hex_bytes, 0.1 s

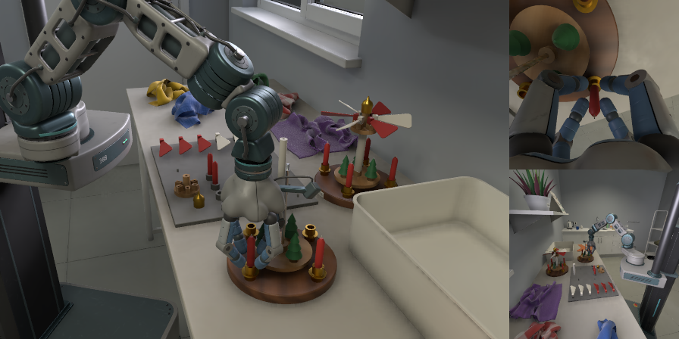R 6 486 630, 0 100 0, -77 0 -64, 30, tips 0 -25 157, 24 0 157, 0 24 158, -24 0 157. Base. Camera 563, 1 45 89, 100 -3 0

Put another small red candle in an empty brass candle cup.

800800800800800800D00800800800800800800800800800800800800800800800
